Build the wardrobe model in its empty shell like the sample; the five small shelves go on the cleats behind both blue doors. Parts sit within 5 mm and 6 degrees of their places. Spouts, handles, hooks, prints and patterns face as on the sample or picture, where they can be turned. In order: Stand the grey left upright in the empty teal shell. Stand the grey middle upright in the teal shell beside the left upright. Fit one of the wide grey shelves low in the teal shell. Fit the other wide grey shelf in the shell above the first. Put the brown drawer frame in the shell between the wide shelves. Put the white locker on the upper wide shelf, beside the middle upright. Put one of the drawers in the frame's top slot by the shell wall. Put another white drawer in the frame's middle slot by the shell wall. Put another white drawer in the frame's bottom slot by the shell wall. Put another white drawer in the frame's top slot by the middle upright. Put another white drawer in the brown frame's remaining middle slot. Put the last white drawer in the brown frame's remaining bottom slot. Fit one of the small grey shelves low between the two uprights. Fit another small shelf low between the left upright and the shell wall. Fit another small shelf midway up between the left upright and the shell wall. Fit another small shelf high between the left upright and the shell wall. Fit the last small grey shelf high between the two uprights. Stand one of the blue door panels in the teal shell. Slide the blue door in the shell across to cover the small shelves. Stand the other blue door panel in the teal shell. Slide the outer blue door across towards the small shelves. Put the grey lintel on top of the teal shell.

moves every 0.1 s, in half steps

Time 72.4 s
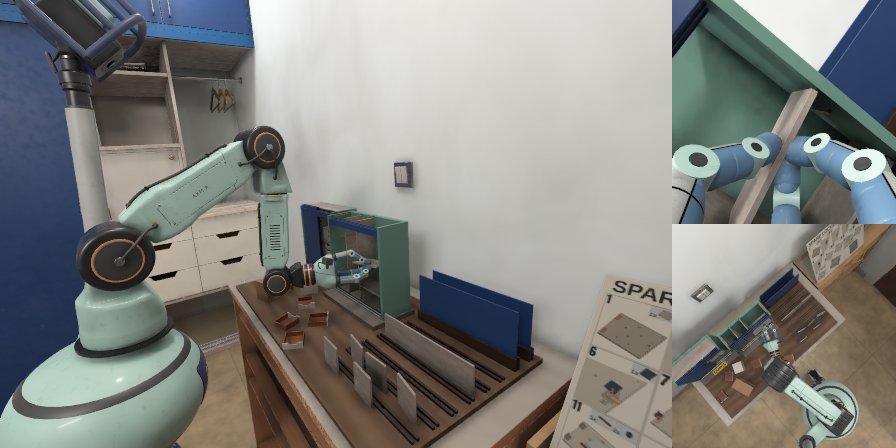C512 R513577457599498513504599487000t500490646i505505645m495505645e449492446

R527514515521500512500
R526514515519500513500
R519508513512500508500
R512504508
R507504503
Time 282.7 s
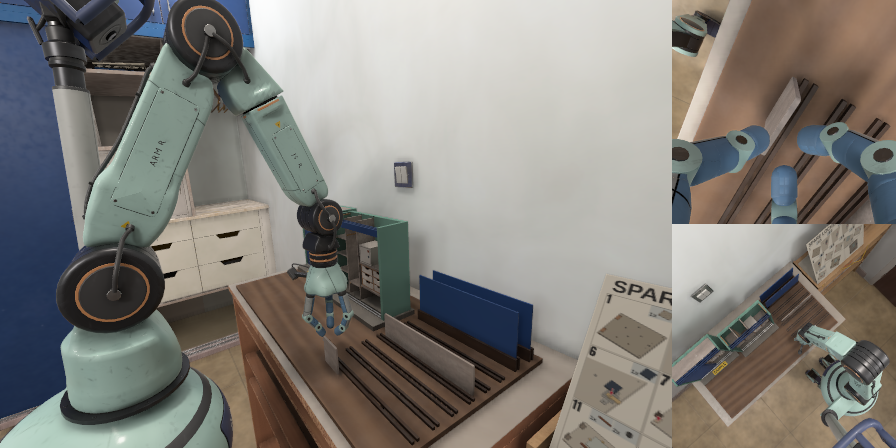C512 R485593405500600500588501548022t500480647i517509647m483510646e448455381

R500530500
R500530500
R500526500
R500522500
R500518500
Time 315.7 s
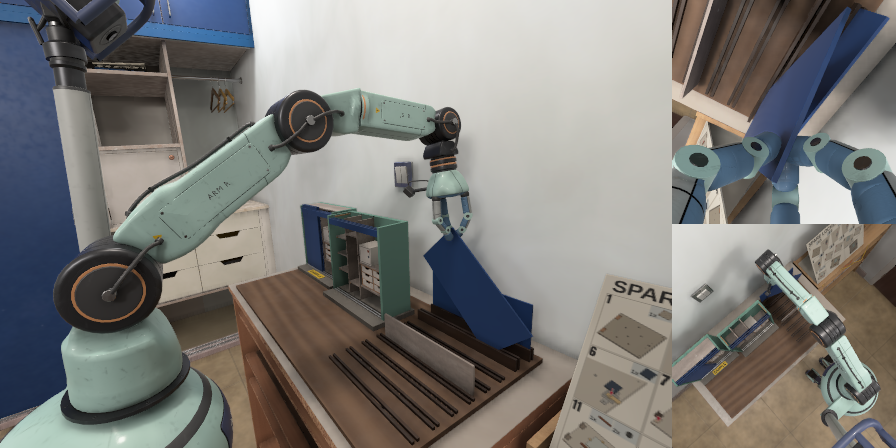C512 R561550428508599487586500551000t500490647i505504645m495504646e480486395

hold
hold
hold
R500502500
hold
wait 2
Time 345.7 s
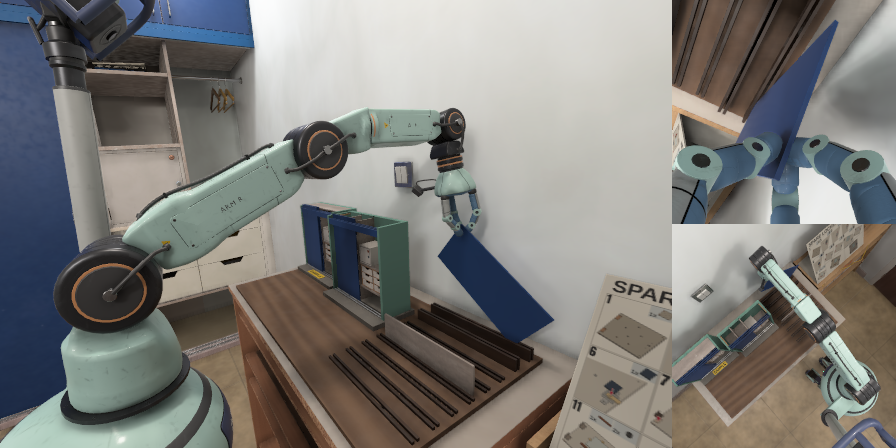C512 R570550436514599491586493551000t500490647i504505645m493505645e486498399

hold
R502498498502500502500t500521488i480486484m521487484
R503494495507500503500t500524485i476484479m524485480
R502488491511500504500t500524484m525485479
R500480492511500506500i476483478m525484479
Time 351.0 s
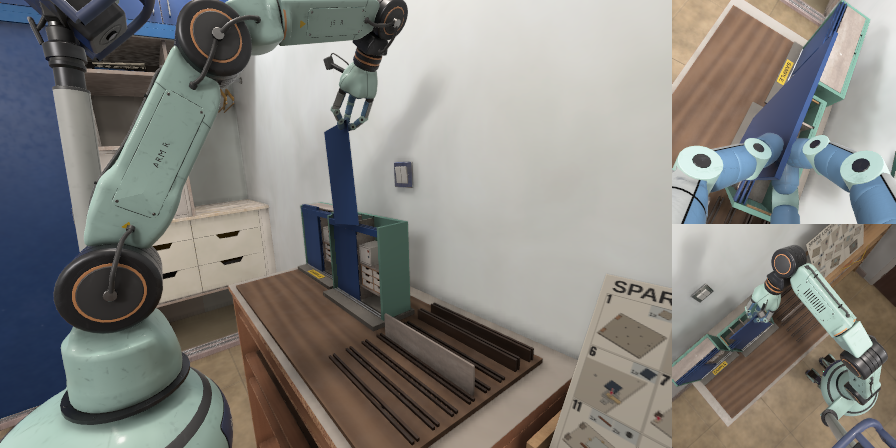C512 R503480457466575556586500551000t500491646i504505645m494505645e452457381

R502500500
R504500501
R509500504502500500500
R512500508504498499500
R516500511504496501500
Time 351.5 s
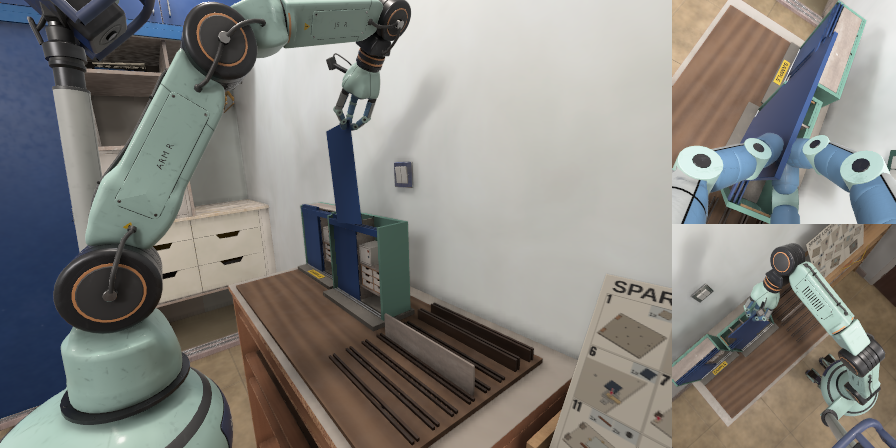C512 R505480458466574557585499552000t500491646i504505645m494505645e454458382

R523502512
R525502511504496499500
R523502512504496499500
R516502511504498501500
R514502507502498502500
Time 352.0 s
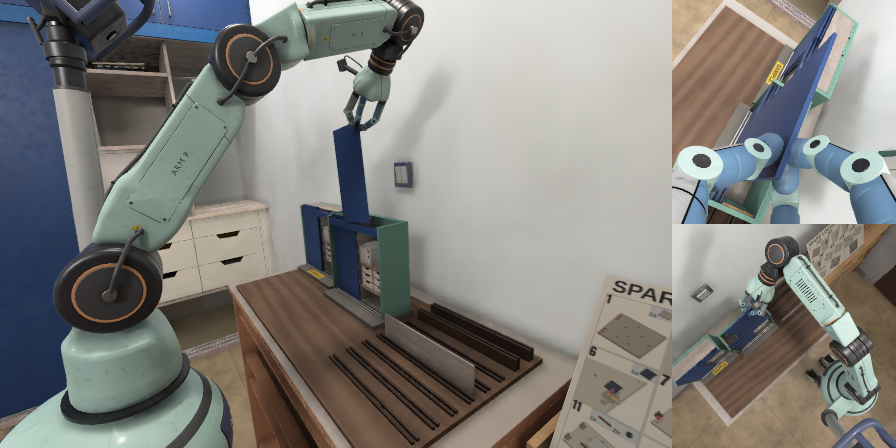C512 R511481461463573558584498555000t500491646i504505645m494505645e462463385

R509500504502498500500
R505500503
hold
hold
hold
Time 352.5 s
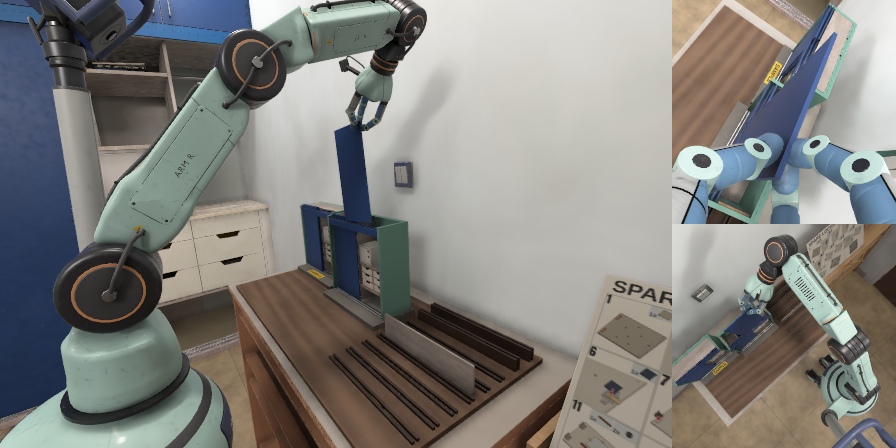C512 R512481462463572558583498555000t500491646i504505645m494505645e463465386

R500502500
R500506500
R500508500
R500510498
R500512498
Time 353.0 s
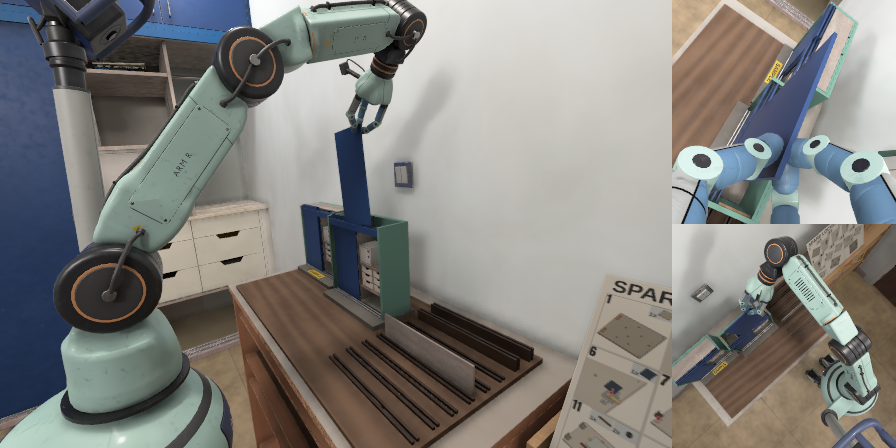C512 R512483462463572559583498555000t500491646i504505645m494505645e463464386

R500512500
R500510500
R500510500
R500510500
R500508500
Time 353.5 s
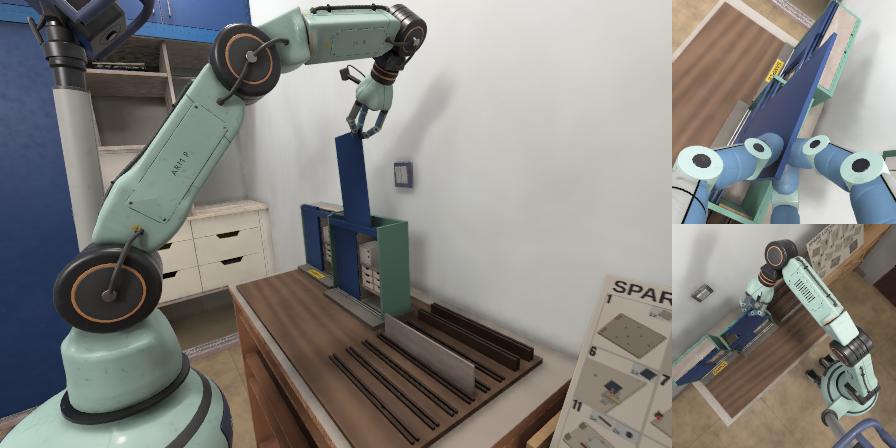C512 R512486462463572559583498555000t500491646i504505645m494505645e462463385

hold
hold
hold
R498506498
R495512497500500498500
R495516497
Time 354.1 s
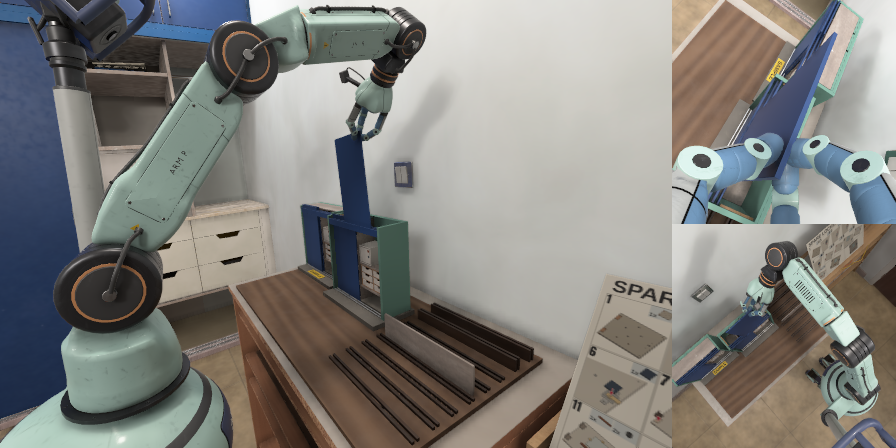C512 R511487462464573559583497555000t500491646i504505645m494505645e460462385

R498524498
R502532502
R505540503500500502500
R502550502
R502558500
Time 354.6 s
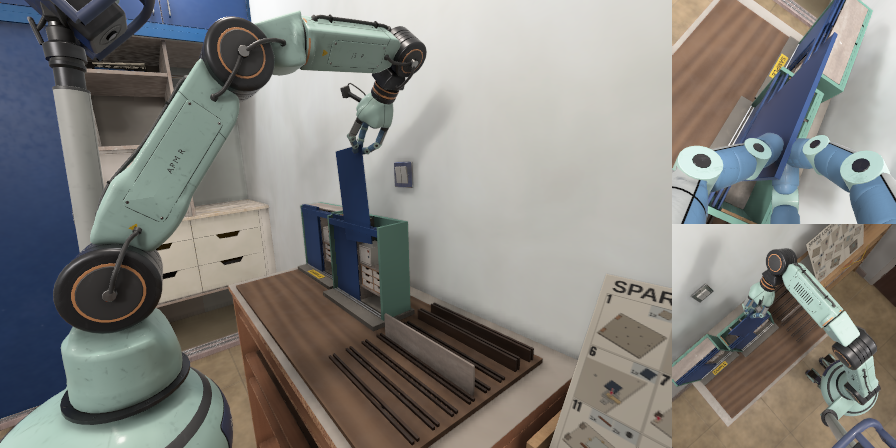C512 R511497462463572559583498555000t500491646i504505645m494505645e459461384

R500564500
R500570500
R500572500
R502572500
R502572500
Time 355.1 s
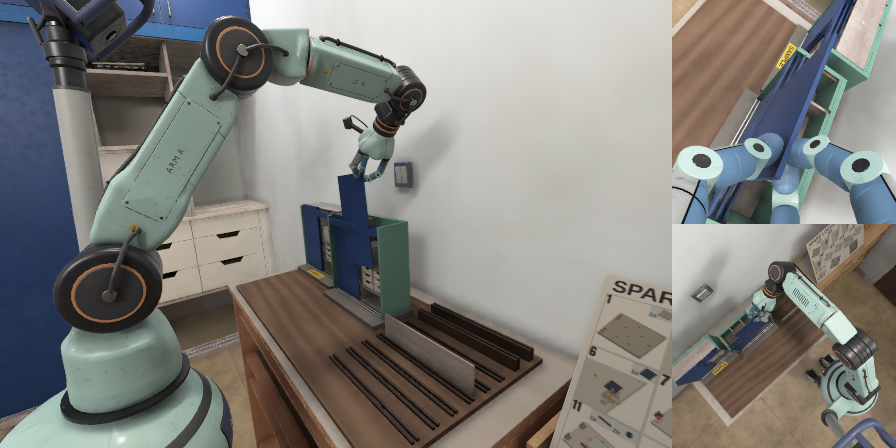C512 R512516462463572559583498555000t500491646i504505645m494505645e459462384

R500570500
R500562500
R500550500
R500530500
hold
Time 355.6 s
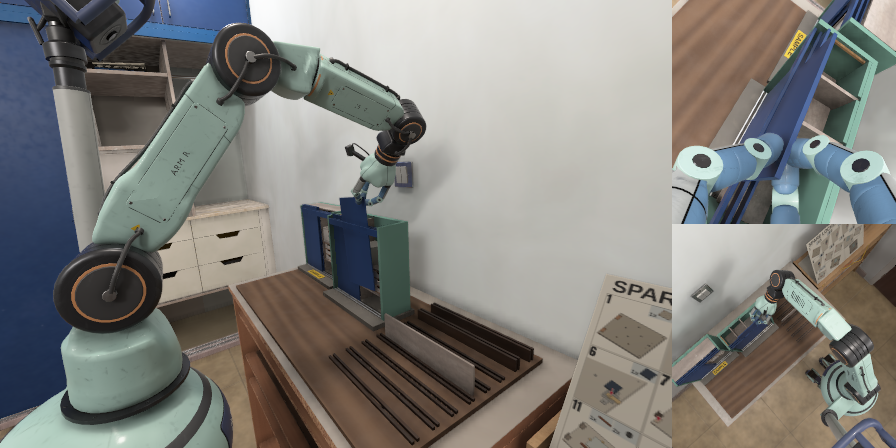C512 R512531462463572559583498555000t500491646i504505645m494505645e461463385

hold
hold
R494508509498500498500
R487520519
R485528526496500499500
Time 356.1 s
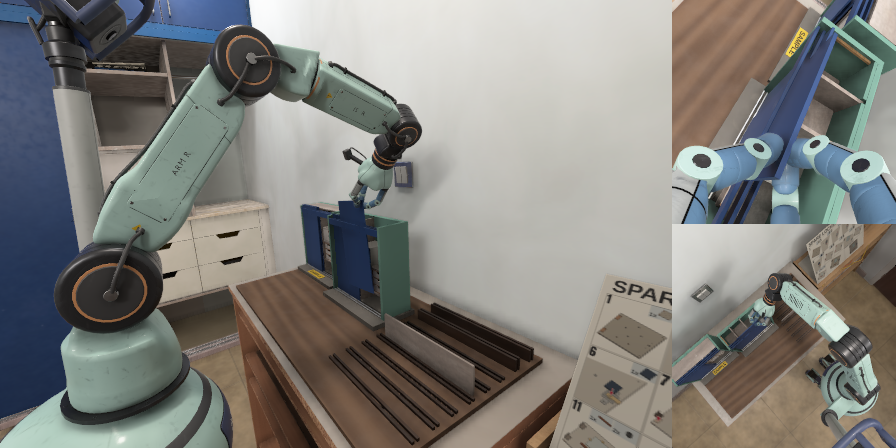C512 R510533465464573558583498555000t500491646i504505645m494505645e461463386

R485532526
R491530516498500498500
R497524507
R500520500
R500514500
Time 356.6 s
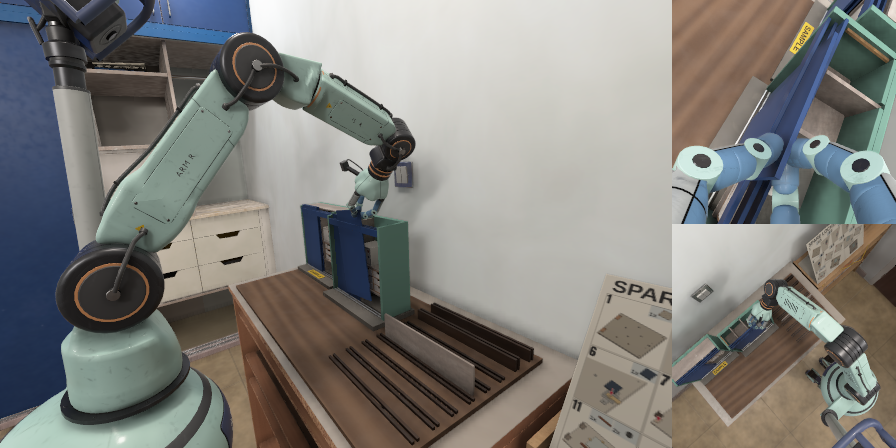C512 R508540468464575556583498555000t500491646i504505645m494505645e462465389

R500508500
hold
hold
hold
hold
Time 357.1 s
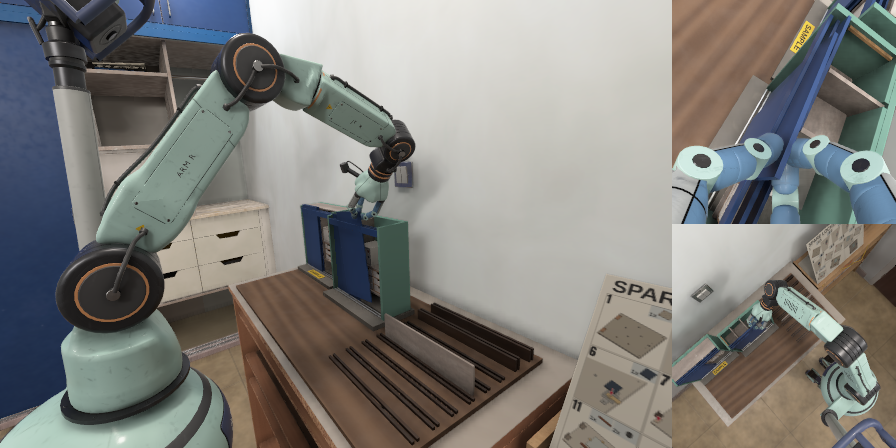C512 R508541468464575556583498555000t500491646i504505645m494505645e462465389

hold
hold
R500502500
R500504500
R500506500
R500508500
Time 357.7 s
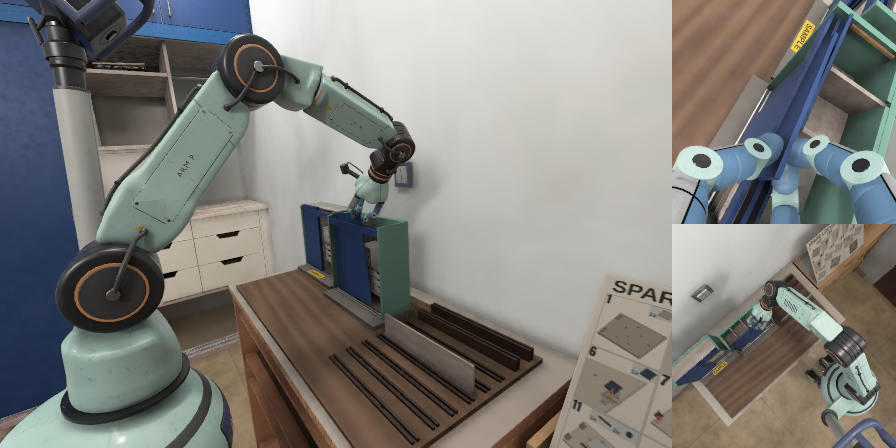C512 R508542468464575556583498555000t500491646i504505645m494505645e462465389

R500508500
R500508500
R500508498
R500508500
R500506500
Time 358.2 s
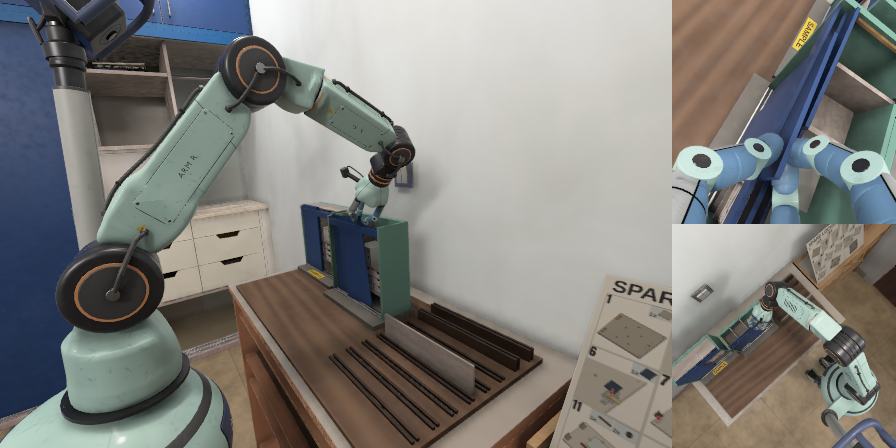C512 R508544468464575556583498555000t500491646i504505645m494505645e463466390

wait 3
Rt500512493i487491491m513492491
R500498500t500501500i499500500m501500500
Rt500498500i502501500m498501500
Rt500496500i503502500m497502500
Rt500494499i507503500m495502500
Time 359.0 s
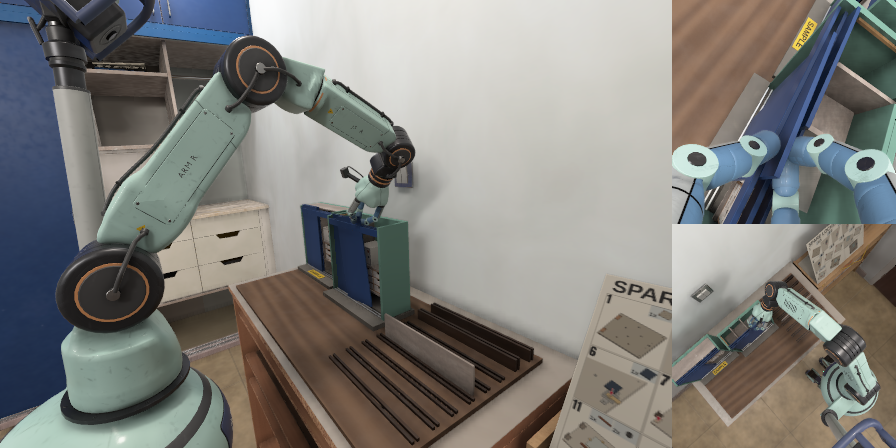C512 R508544468464575556583498555006t500488647i506507646m491507646e463466390

Rt500493499i508502500m495502500
Rt500496500i508501501
Rt500499500i504500501m496501501
R500500500
R500498500m496501502
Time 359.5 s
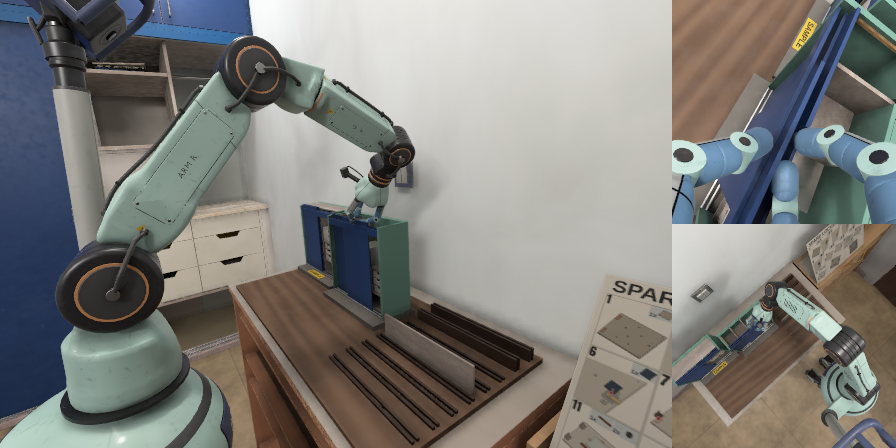C512 R508544468464575556583498555016t500483647i514509647m488508646e463466390

Rm495501502
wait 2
Rm495501502
hold
R500494500t500490500i509505500m485507501
R500482500m483508501
R500470500500500498500m483508500
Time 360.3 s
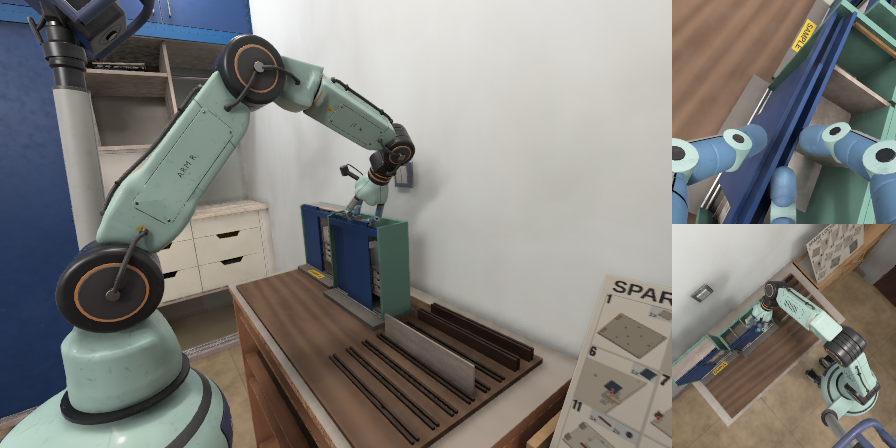C512 R508542468464575556583498555031t500476647i519511647m479511647e462465389

R498460498499498496500
R484466489495494487500i502501500m501500500
R465482478492490469500m506498500
R451500471489484455500
R442516465487482445500
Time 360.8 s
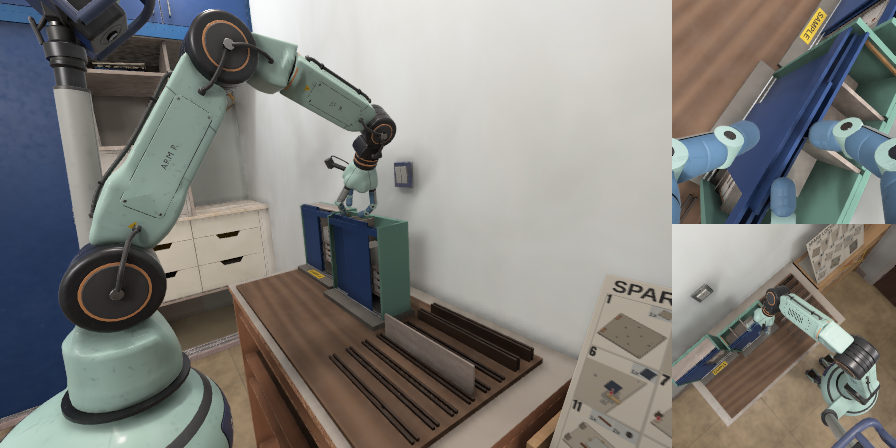C512 R502537464477583550577484562039t500473647i523514647m474515647e450457384

R448532464484480442500m502499500
R454544464484480442500
R463558467484480442500
R473566467485482444500
R480566471486484450500
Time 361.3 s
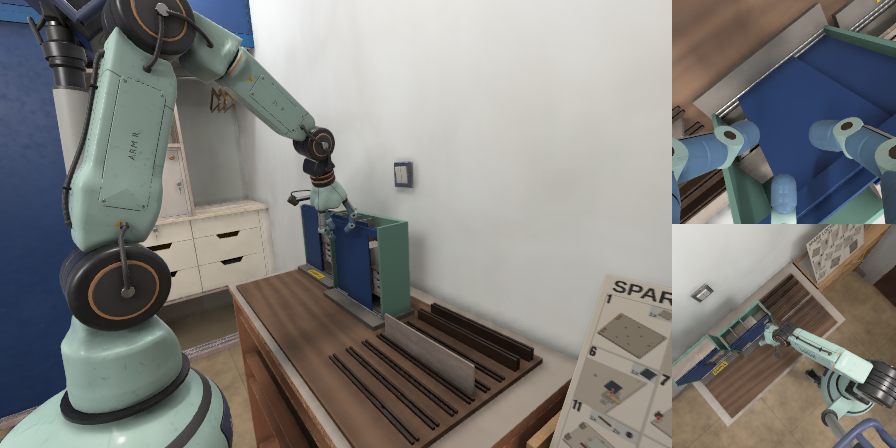C512 R492551453518591537548459577038t500473647i523514647m476514647e432448376

R490560480488486460500
R495552487492488469500
R498540490496492478500
R498532490494494483500
R500528492495496485500
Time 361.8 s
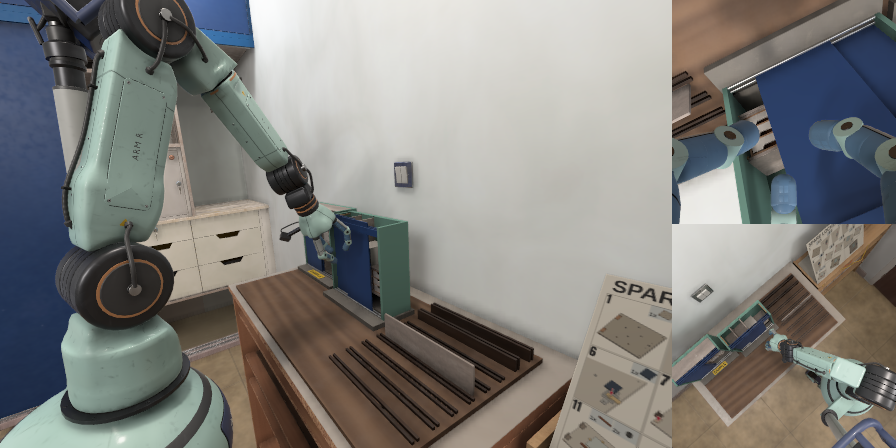C512 R491563449539586533529455584038t500473647i523514647m476514647e431449378

R501528494497496486500
R501530494497496486500
R503532493495496485500
R505534495497494484500
R507548493496494480500
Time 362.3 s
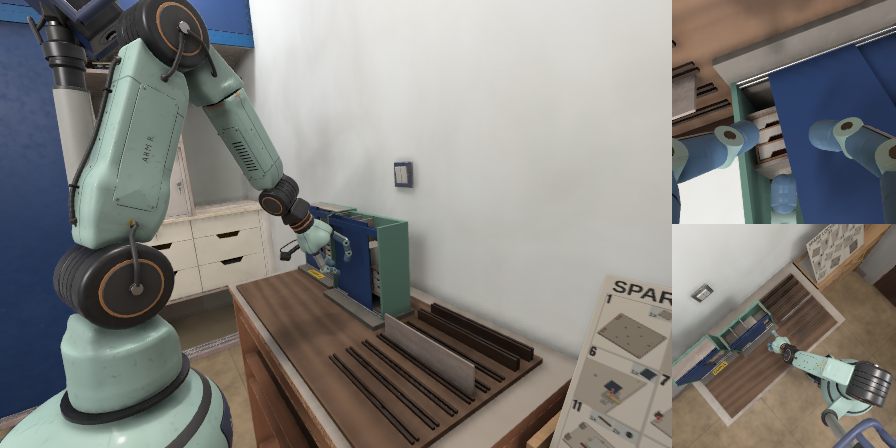C512 R492572447549581532519454587038t500473647i523514647m476514647e434451384

R508562490493492475500
R510580490492490469500
R515594491493488467500
R519600492494488469500
R522596496494490473500
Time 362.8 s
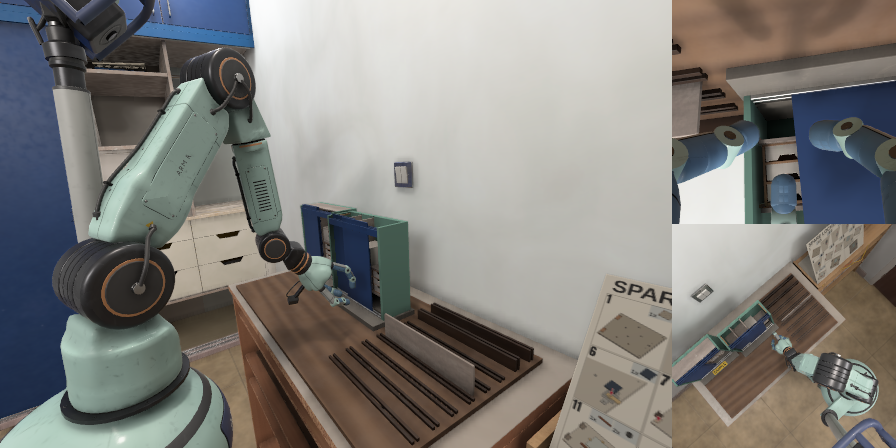C512 R496593445565568533499458591038t500473647i523514647m476514647e447466407

R527578503496492478500
R535548511497496486500
R538522517498498492500
R534508518
R523500514
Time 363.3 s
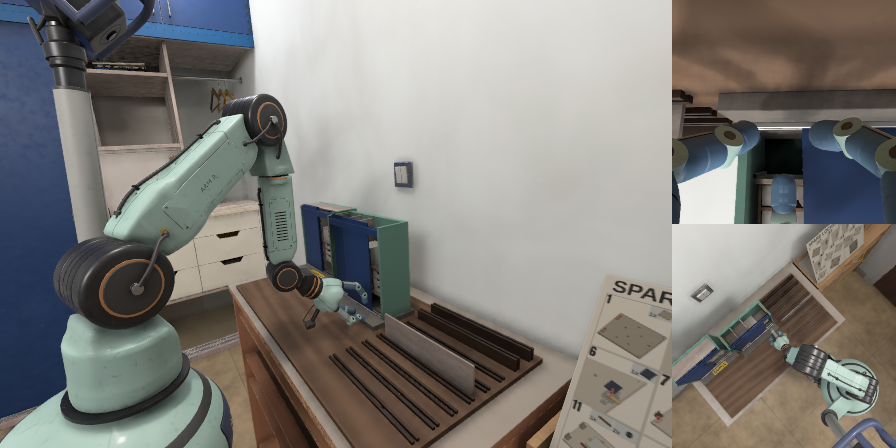C512 R505604448572561534490461591038t500473647i523514647m476514647e456480417

R511500506
hold
hold
hold
R505500503
R512500508
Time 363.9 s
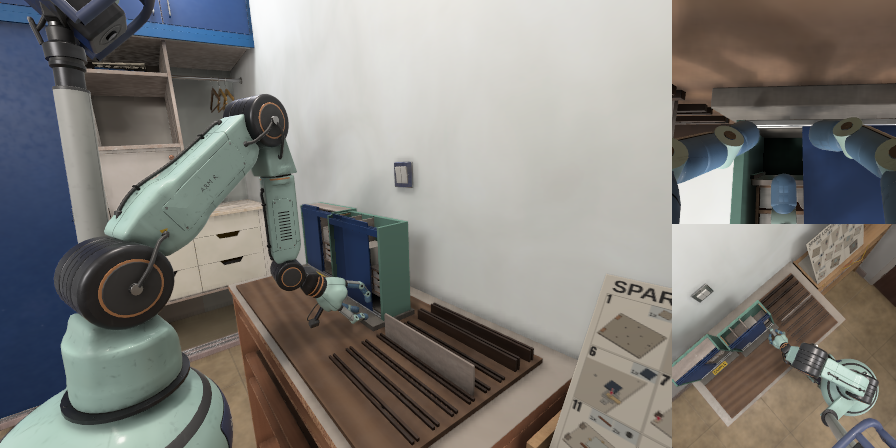C512 R507604449572561534490461591038t500473647i523514647m476514647e457481417

R516500509
R515502511
R509502515
R500500518502502500500
R491500524
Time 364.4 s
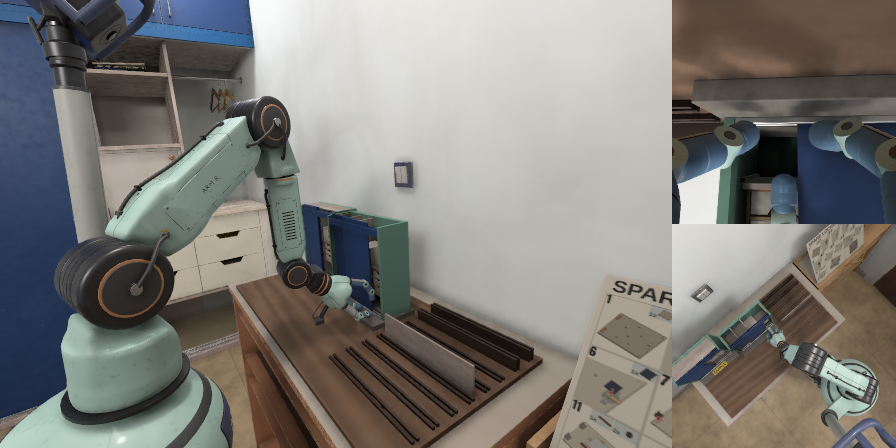C512 R509605453572561534491460591038t500473647i523514647m476514647e457482418

R486500529500500500500
R480500535
R477500539
R476500542m501502500
R475500540
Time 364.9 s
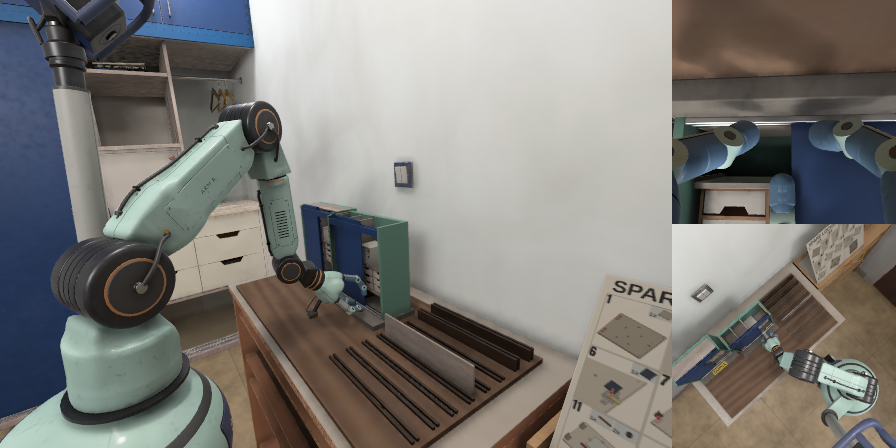C512 R504605462572561534491460591038t500473647i523514647m476513647e452483422

R480500535
R483500528
R489500518
R492500512
R497500507
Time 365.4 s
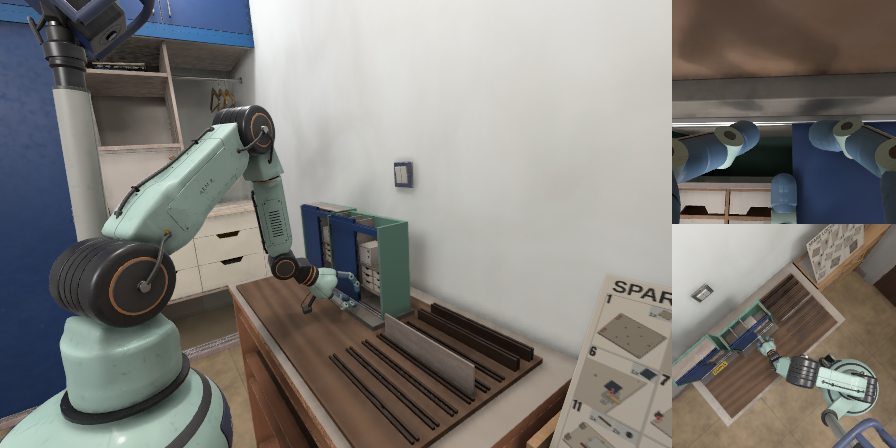C512 R500605468572561534491460591038t500473647i523514647m477513647e448483425

hold
hold
hold
R500500498t500501500i499499500m501499500
R496500491t500505500i495497500m504497500
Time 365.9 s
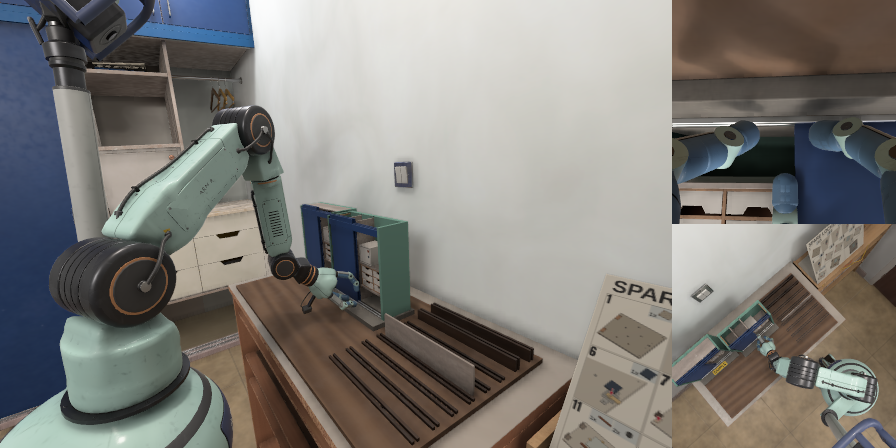C512 R500605469572561534491460591037t500474647i523514647m477514647e448483425

R490500482
R477498468500500502500t500505500i495497500m504497500
R471498455501502504500t500501499i498499499m501499499
R487490445500510512500t500507497i491495496m509495496
R512482436499522525500t500502500i498499500m502498500
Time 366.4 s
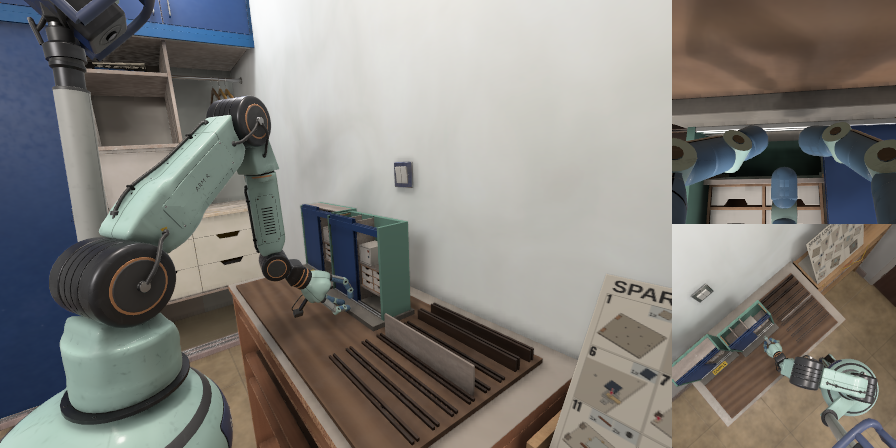C512 R496603457569566530498460591020t500481645i515509645m484509645e447479422

R541472429499534535500t500507498i491494496m509495496
R559468429500540541500t500513494i483490490m516490490
R561468437500538541500t500498501i502501501m498501501
R554472446501532536500t500495503m493504504
R544476456500528529500
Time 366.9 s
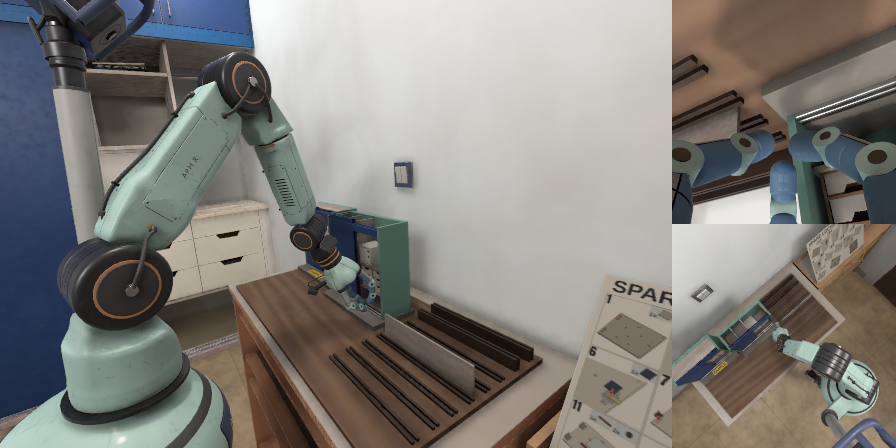C512 R509596439549586511541466585016t500483646i513507645m486508645e452466403

R534482467500522522500t500497502
R529486470500518520500
R529486470500518518500
R532484467500520520500
R535484462498522523500
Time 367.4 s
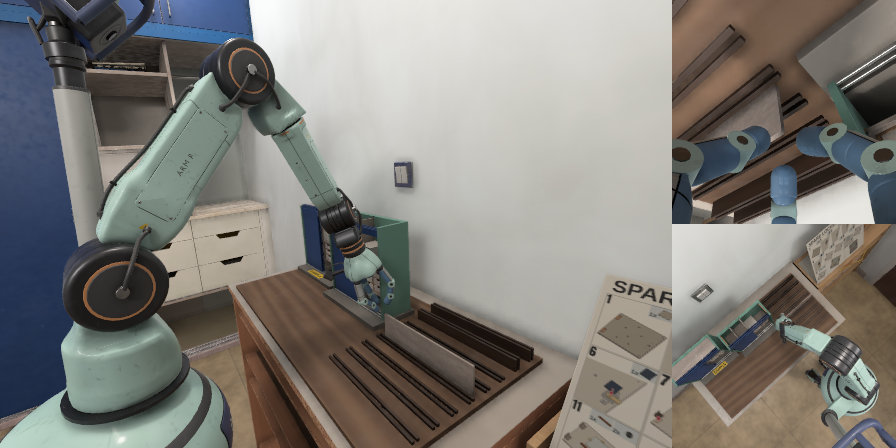C512 R517592431533594504561475575021t500481647i516509646m484509646e456464395

R544480453500526529500
R552476445501532536500
R556478442502534538500
R554486446501532536500
R536506464501522524500
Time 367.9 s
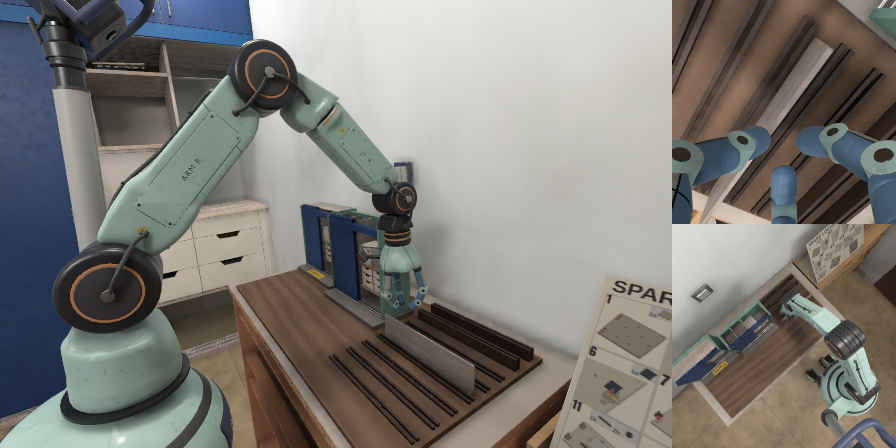C512 R530587417502600500584498554021t500481647i516509646m484509646e468468387

R517520482500512512500
R505516493
hold
hold
hold
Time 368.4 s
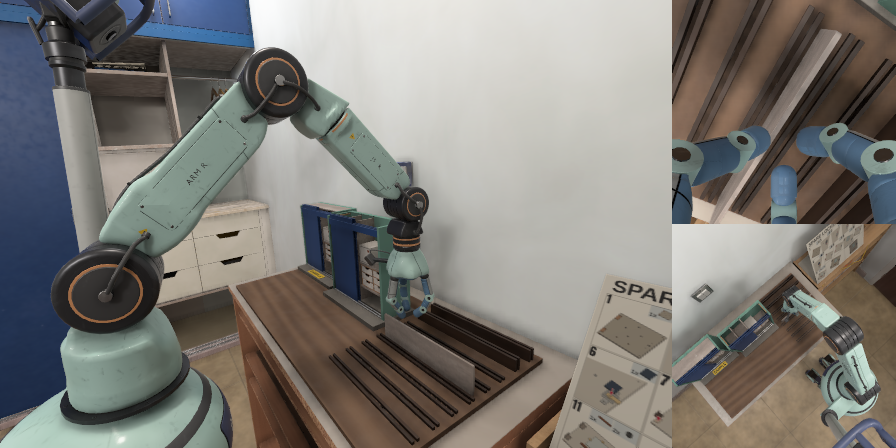C512 R531590415499600500586501551021t500481647i516509646m484509646e472472387

R498514502
R498526502
R500532500498500498500
R502530500
R500528502
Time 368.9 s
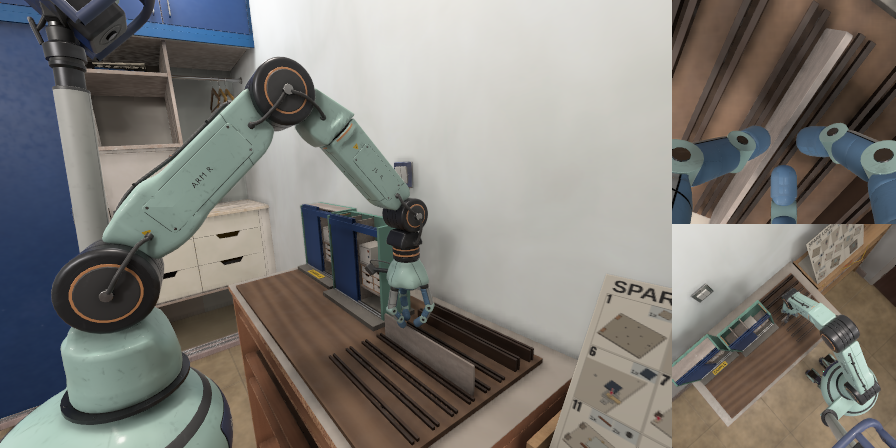C512 R531597415500600499586501551021t500481647i516509646m484509646e474475389

R498524500
R500518500
R500514500
R500510500
hold
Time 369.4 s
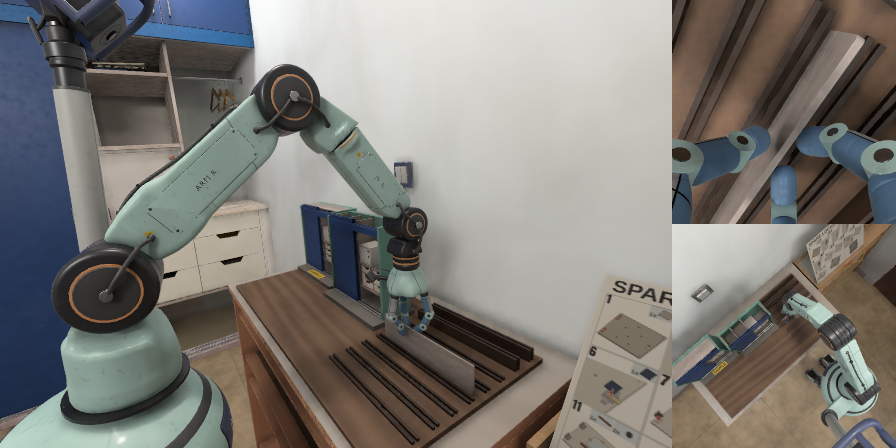C512 R531601415500600499586500551021t500481647i516509646m484509646e476477390

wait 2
Rt500506500i497498501m503498501
R498500498
Rt500506500i496498500m504498500
Rt500506500i495497500m505497500
Rt500506500i495497500m505497500
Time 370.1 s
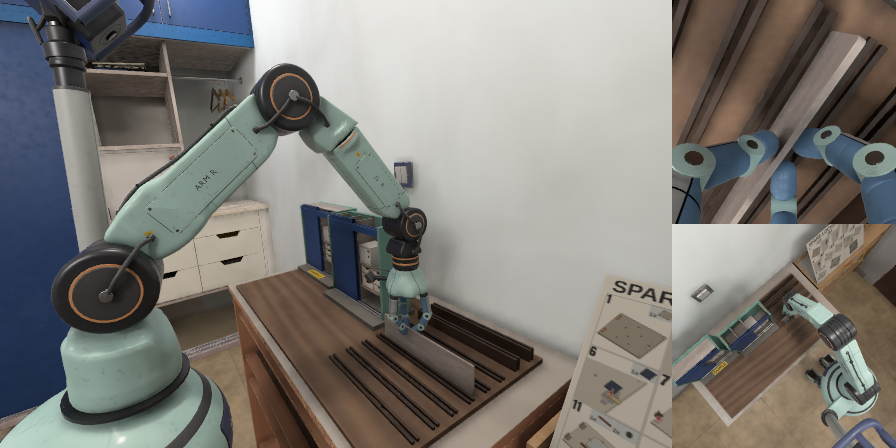C512 R530601415500600499586500551011t500488647i512507647m487507647e476477389

Rt500502500i495497500m505497500
Rt500500499i494496499m500500499
Ri494495499
Rt500508497i494496497m506495497
Rt500517492i484490488m518489490
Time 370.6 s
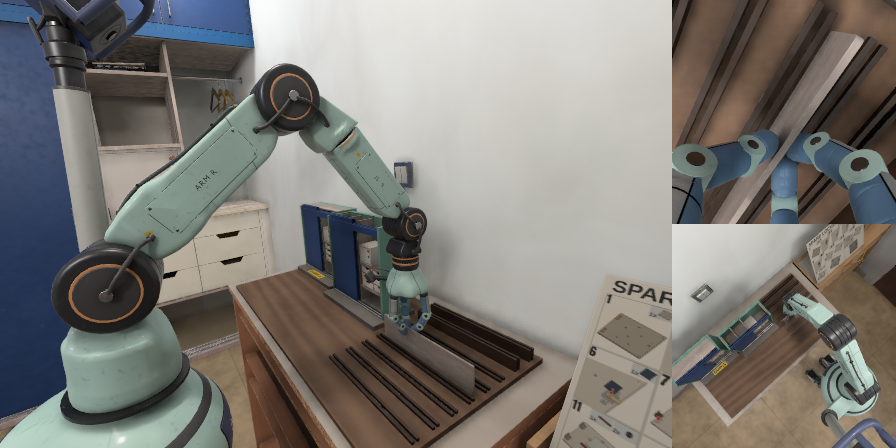C512 R530601415500600499586500551005t500488647i506505648m490506646e476477389

R500498500t500524486i476485479m527484481
R500492500t500525484i475482476m526483478
R500480500i475483477m526484478
R500458500
R500438500i476483478
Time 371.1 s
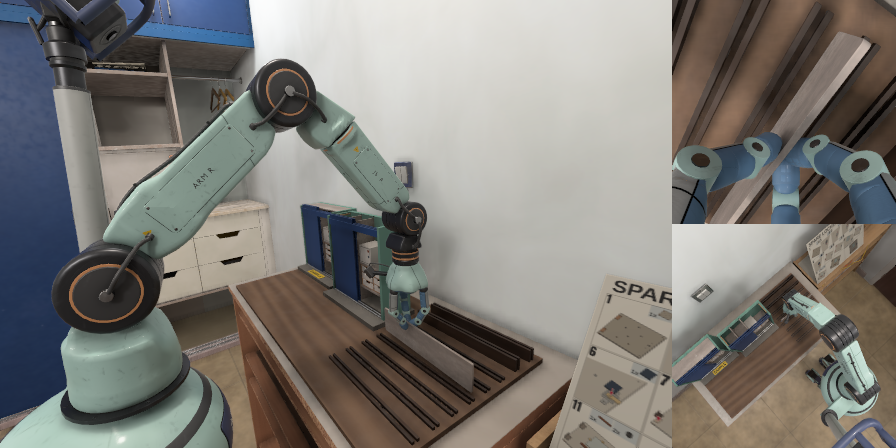C512 R530596415500600499586500551000t500490647i504505646m494505645e474474388

R500418500500498500500
R498406502496494499500
R497410507489482494500
R493426514480470490500
R491436518473460485500
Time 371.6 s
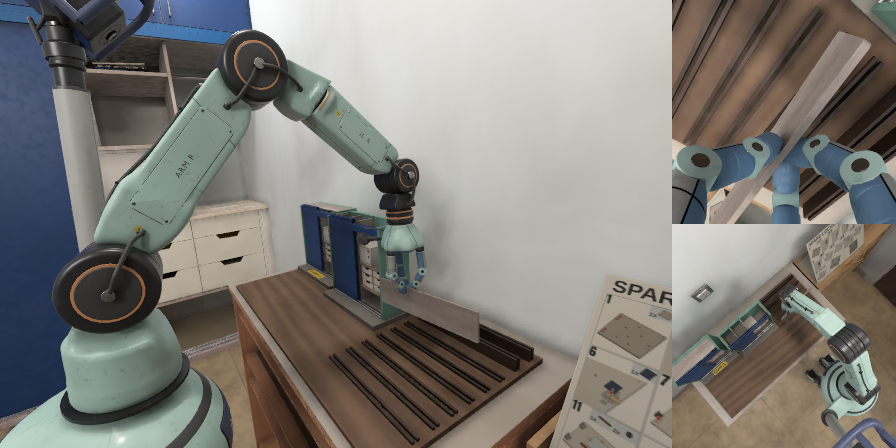C512 R530574416505600492578501562000t500490647i504505646m494505645e463465386

R490444520468454482500
R488448523468452482500
R487450527468452482500
R483452528468452482500
R483456528468452482500
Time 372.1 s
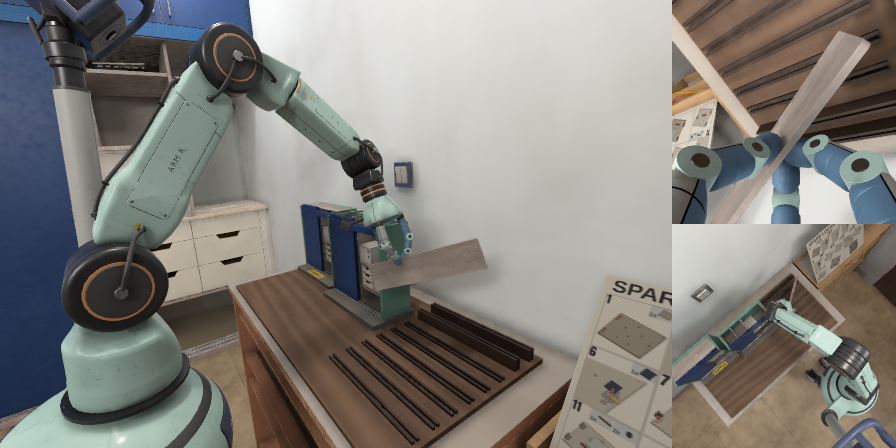C512 R527560422530591471545513588000t500490647i504505646m494505645e452460391

R482456530467450480500
R480460533467450480500
R480460533467452480500
R480464533468452482500
R480466535468452482500
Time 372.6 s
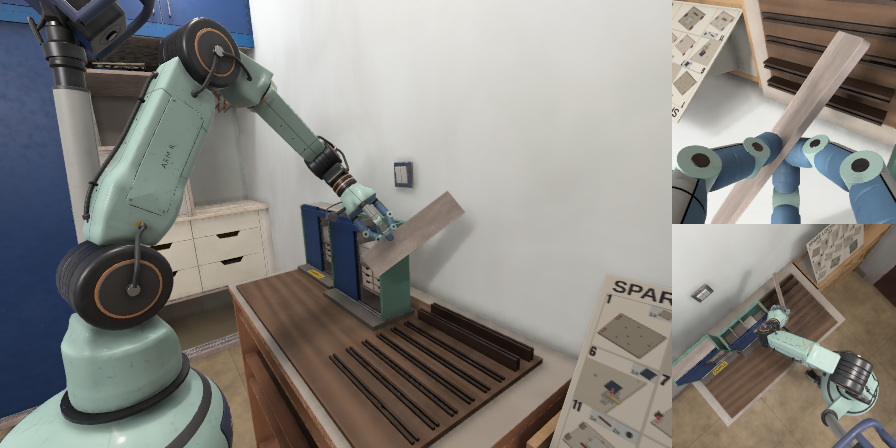C512 R523548430560573467506537593000t500490647i504505646m494505645e442456392

R478468535467452480500
R478472535467452480500
R478474535468450482500
R478476533468450482500
R476476533468450482500
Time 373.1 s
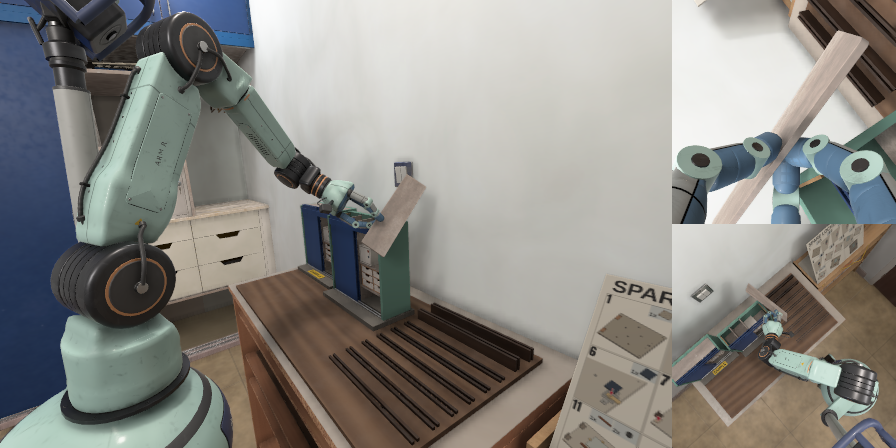C512 R518540440583552481476564573000t500490647i504505646m494505645e435454392

R476478535468452482500
R480482535469452480500
R480484535469452480500
R480486533468452482500
R480488533468450482500
